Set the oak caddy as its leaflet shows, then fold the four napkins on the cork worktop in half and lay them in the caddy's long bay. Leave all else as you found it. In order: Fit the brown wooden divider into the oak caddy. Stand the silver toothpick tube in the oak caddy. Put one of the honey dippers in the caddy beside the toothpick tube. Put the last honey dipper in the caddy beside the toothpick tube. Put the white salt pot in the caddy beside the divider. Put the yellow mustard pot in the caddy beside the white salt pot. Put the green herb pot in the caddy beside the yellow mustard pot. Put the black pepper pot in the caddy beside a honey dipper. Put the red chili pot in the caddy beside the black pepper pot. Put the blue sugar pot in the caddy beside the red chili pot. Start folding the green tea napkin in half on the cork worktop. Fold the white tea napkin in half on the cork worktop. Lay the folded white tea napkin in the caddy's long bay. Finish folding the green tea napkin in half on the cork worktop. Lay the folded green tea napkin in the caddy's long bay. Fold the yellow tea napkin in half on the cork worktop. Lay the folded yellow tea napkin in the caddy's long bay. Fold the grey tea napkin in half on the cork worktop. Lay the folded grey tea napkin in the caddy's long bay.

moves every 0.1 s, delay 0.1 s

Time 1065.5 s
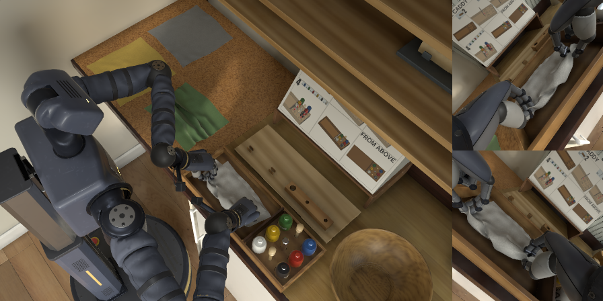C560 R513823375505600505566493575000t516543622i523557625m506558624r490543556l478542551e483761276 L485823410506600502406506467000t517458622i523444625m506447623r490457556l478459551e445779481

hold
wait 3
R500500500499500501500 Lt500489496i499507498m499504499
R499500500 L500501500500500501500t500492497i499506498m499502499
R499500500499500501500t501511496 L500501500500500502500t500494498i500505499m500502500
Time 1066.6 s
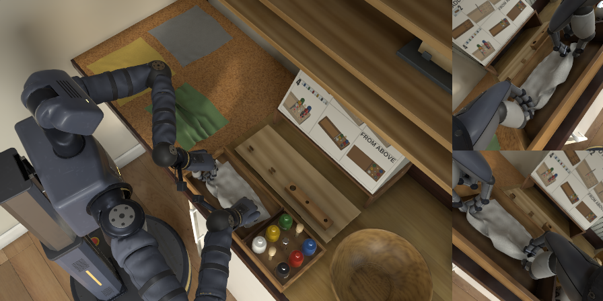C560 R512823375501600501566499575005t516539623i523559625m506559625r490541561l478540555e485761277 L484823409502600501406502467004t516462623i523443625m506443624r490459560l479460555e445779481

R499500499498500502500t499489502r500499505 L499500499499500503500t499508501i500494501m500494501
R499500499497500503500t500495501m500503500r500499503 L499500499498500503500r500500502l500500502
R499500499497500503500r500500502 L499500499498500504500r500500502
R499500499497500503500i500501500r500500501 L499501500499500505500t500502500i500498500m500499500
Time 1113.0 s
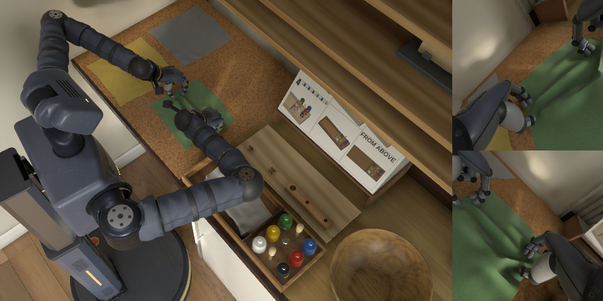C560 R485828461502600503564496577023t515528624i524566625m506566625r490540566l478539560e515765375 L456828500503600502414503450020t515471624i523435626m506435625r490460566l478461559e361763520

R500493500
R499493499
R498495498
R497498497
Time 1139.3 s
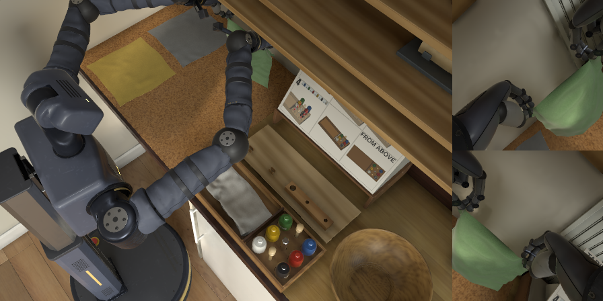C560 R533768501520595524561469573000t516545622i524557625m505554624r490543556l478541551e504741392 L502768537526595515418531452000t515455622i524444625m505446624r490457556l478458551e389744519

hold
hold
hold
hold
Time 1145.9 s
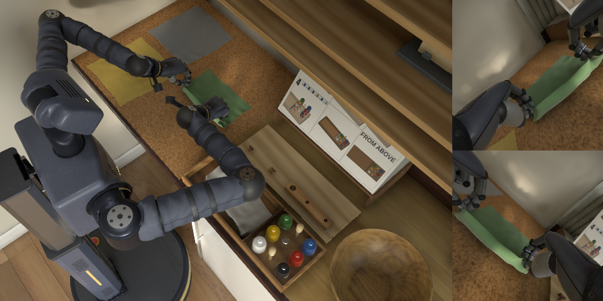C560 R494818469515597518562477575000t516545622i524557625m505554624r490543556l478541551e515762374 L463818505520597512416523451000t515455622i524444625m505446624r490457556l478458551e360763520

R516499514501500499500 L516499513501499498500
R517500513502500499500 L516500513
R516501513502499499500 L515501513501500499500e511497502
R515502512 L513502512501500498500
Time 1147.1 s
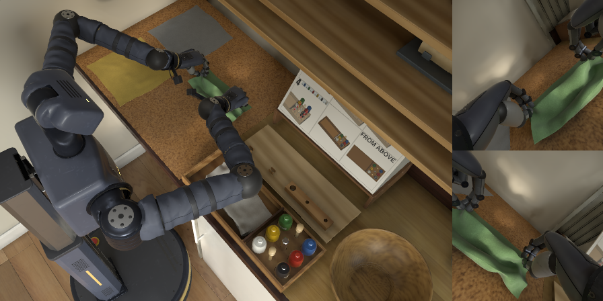C560 R510822483519596523560470574000t516545622i524557625m505554624r490543556l478541551e513765378 L479822518525595515418530451000t515455622i524444625m505446624r490457556l478458551e370764522

R504505504501500499500 L505504503
R503503502 L503503502
R502502501 L502502501
hold
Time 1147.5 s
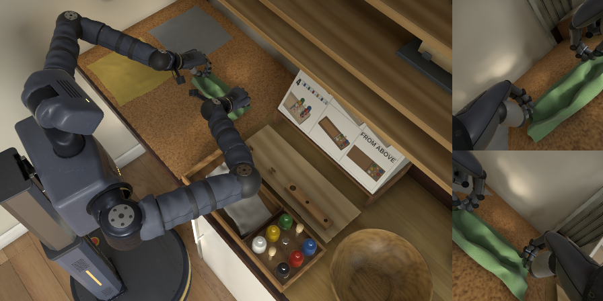C560 R512824484519595524559469574000t516545622i524557625m505554624r490543556l478541551e513767379 L480824519526595516419530450000t515455622i524444625m505446624r490457556l478458551e372766522

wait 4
R500498500 L499498500
R500495500499500501500 L499495500
R499491499498500501500 L500491499499500502500
R499487499498500502500 L500488499498500503500
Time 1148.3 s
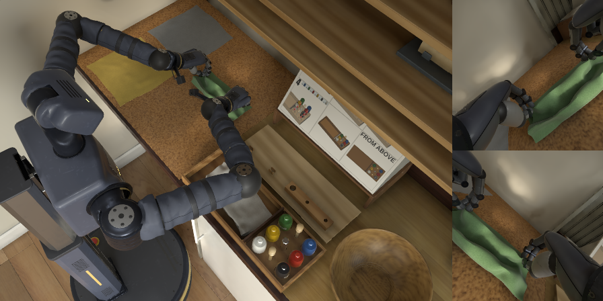C560 R512823484519595523560470575000t516545622i524557625m505554624r490543556l478541551e513765379 L480823520525595516419530450000t515455622i524444625m505446624r490457556l478458551e372765522

R498485499497500503500 L499484498498501503500
R498482499496500503500 L498483498498501504500
R497481498496500502500 L498481498498500504500
R497481497497500502500e501492500 L498481498498500503500e500487500
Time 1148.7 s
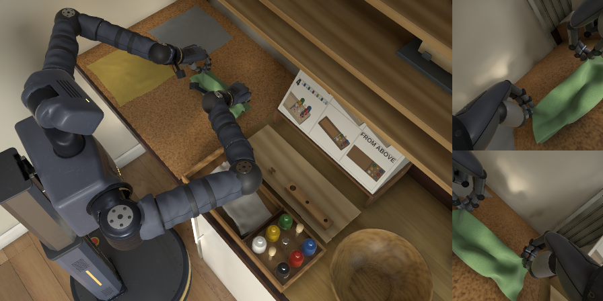C560 R511816484515597519561476576000t516545622i524557625m505554624r490543556l478541551e513760379 L479816519520597512417524450000t515455622i524444625m505446624r490457556l478458551e372761522

R496481496498500502500 L496481496498500503500
R495481495498500502500e500486499 L495480495
R493480494 L493480494499500502500
R492480493499501501500 L492480494
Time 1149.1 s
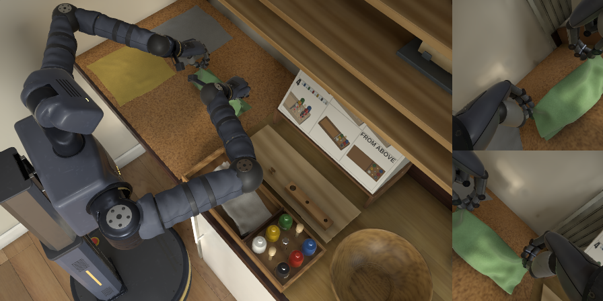C560 R509809482513598516561480576000t516545622i524557625m505554624r490543556l478541551e513756379 L478809517517598510416520449000t515455622i524444625m505446624r490457556l478458551e371758522

R491480493499501501500 L492480494499500501500
R492482493499500501500 L492482493
R491487493499500501500 L492487492500501502500
R491494492498500501500 L491494492
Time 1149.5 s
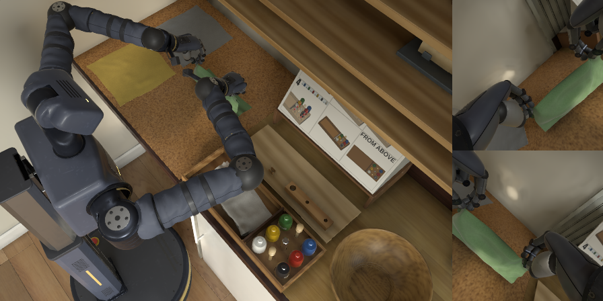C560 R506801479512598514562481576000t516545622i524557625m505554624r490543556l478541551e514751377 L475801514516598509416519449000t515455622i524444625m505446624r490457556l478458551e368755521

R489502491 L490502491499500501500
R489509491499500501500 L489508491499500501500e493498499
R488513490499500501500 L488513490499500502500
R488515490498500501500 L488514490499500502500
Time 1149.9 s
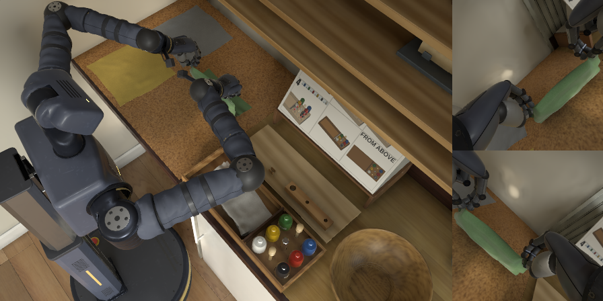C560 R501802475510599513562484577000t516545622i524557625m505554624r490543556l478541551e514751376 L469801510514599509415516450000t515455622i524444625m505446624r490457556l478458551e365755521

R488516490 L488516490
R488516490499500501500 L489516490499500501500
R489516491499500502500 L489516491499500502500
R490515491498500502500 L489515491499500502500
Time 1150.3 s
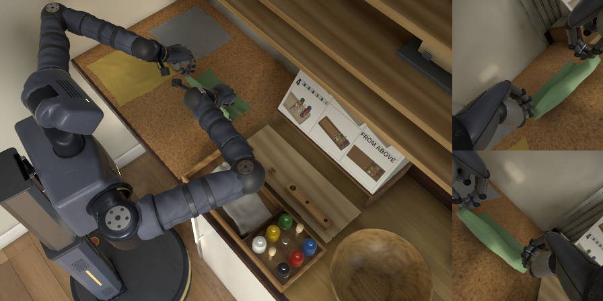C560 R496808471509599511562486577000t516545622i524557625m505554624r490543556l478541551e514753375 L465807506512599507415514449000t515455622i524444625m505446624r490457556l478458551e363756521

R491514491 L490514491499500502500
R491514492498500501500 L491514492498500502500
R490513492498500502500 L491513492
R491511493498500502500 L491511493499500502500
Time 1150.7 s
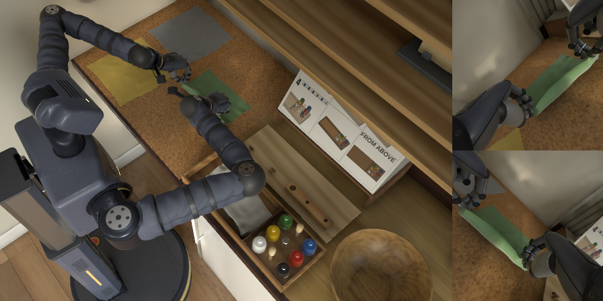C560 R491815467507599508563489577000t516545622i524557625m505554624r490543556l478541551e515757375 L460814502509599505415510449000t515455622i524444625m505446624r490457556l478458551e361759521

R493509494 L493509494499500502500
R494507495499500501500 L495507495499500502500
R496505497499500501500 L496505496
R497503498 L497503498
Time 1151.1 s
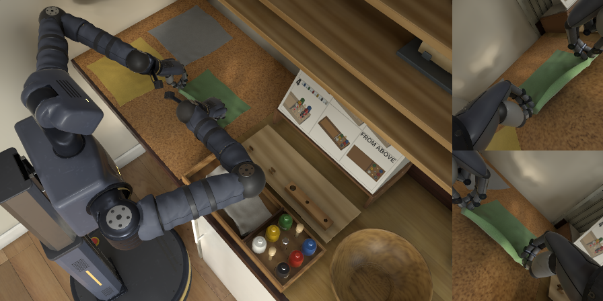C560 R488818464505600506563492577000t516545622i524557625m505554624r490543556l478541551e515758375 L457818500506600504414507449000t515455622i524444625m505446624r490457556l478458551e360760520

R499501499499500500500 L498501499
hold
hold
Rt502514494
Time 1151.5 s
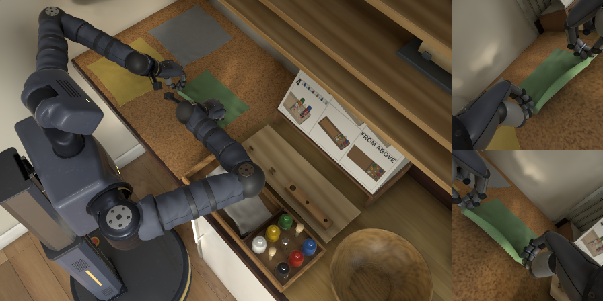C560 R488819464505600505563493577000t516545622i524557625m505555624r490543556l478541551e515758375 L457819499506600504414507449000t515455622i524444625m505446624r490457556l478458551e360760520

hold
R500499500 L501499501499500501500
R501498501499500501500m500492496 L502498502
R504496503498500502500 L504496503499500502500
R506494505498500502500 L505495504499500503500
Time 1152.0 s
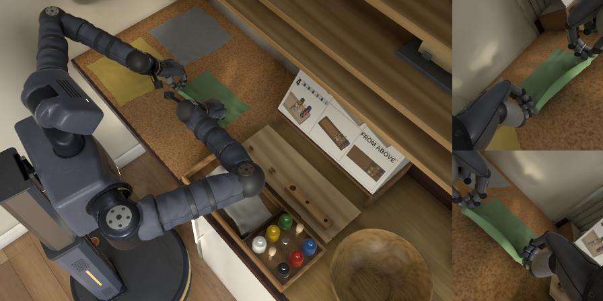C560 R488818464504600504563494577000t516545622i524557625m506555624r490543556l478541551e515758376 L457818500505600503414506449000t515455622i524444625m505446624r490457556l478458551e360760520

R507493507497500502500 L507494506498500504500
R508493508497500503500 L509493507498500504500
R509494509497500503500 L510494508498500503500
R510496509497499502500 L510496508498500503500
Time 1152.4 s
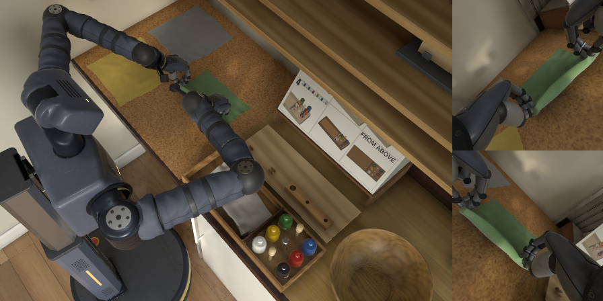C560 R492816468499600499563501577000t516546622i524557625m506555624r490543556l478541551e514756377 L461815503499600500414499448000t515455622i524444625m505446624r490457556l478458551e365758521

R511497509497499502500 L510497509498500503500
R512498509498500502500 L511497509498500503500e511493501
R511499509499500502500 L511499509
R510501508499500501500 L510500508499499501500
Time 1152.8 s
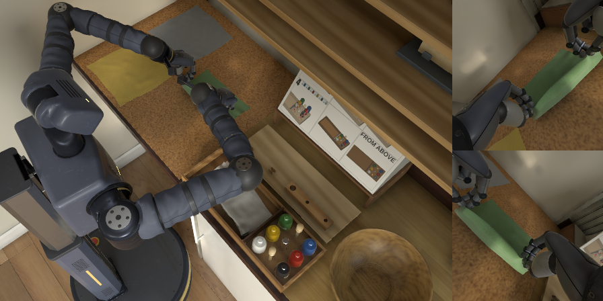C560 R497815472496600496563506578000t516546622i524557625m506555624r490543556l478541551e513755379 L465814507495600497414494449000t515455622i524444625m505446624r490457556l478458551e370756522

R510502508 L510502508
R509503508 L509503508
R508503507501500499500 L508503507501500499500
R507503505 L507503505
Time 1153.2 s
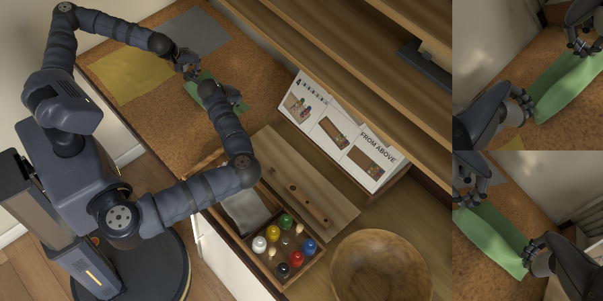C560 R500816475497600495563506578000t516546622i524557625m506555624r490543556l478541551e512756381 L469816510495600497415494448000t515455622i524444625m505446624r490457556l478458551e373756522

R505502503 L505502503
R503501502 L503501502
hold
R500500501
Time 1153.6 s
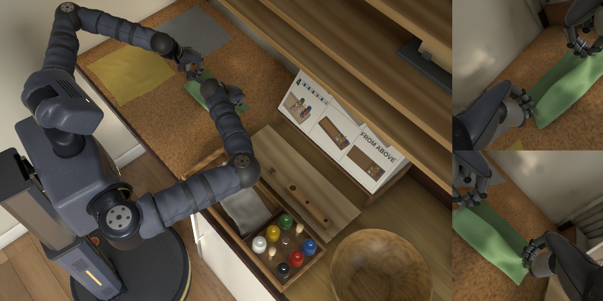C560 R502816476497600496563505578000t516546622i524557625m506555624r490543556l478541551e512757382 L471816511495600497415494448000t515455622i524444625m505446624r490457556l478458551e374756522

hold
hold
hold
R501500500501500500500 L501500501501500499500
R502500501502500499500 L502500502501500498500
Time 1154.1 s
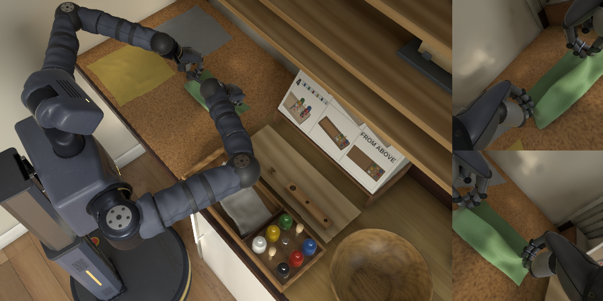C560 R502816476497600496563505578000t516546622i524557625m506555624r490543556l478541551e512757382 L471816512496600498415495448000t515455622i524444625m505446624r490457556l478458551e374757522

R505500503503500497500 L504500504502500497500
R507500505504499496500 L506500505503500495500
R508500507506499495500 L508500507504500493500
R509500508507500495500 L509500508505500493500
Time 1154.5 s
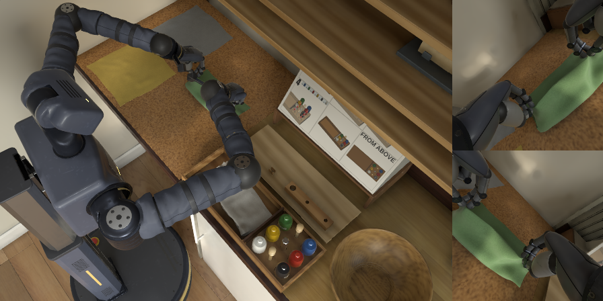C560 R505816478501600501562498578000t516546622i524557625m506555624r490543556l478541551e512757381 L473816513501600501415502448000t515455622i524444625m505446624r490457556l478458551e374757522

R510501507507500495500 L509501508505499492500
R510501507507500494500 L509501507505499492500
R509501507507500494500 L508501507504500492500
R509501507507500495500 L508502507504500493500
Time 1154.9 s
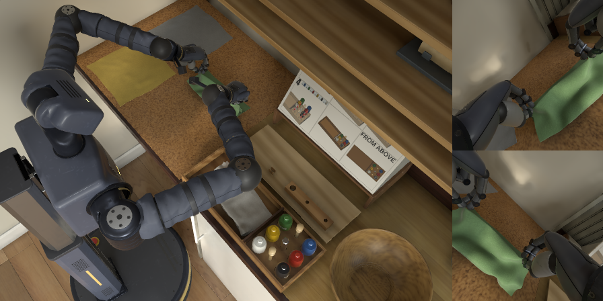C560 R509817483511599513561483577000t516545622i524557625m506554624r490543556l478541551e513760380 L478817517514599508416516448000t515455622i524444625m505446624r490457556l478458551e373760522

R509502506507500495500 L507502507505500493500
R508502506507500494500 L508502506505500492500
R507502506507500495500 L507502506504500493500
R506503505506500496500 L505503505503500494500
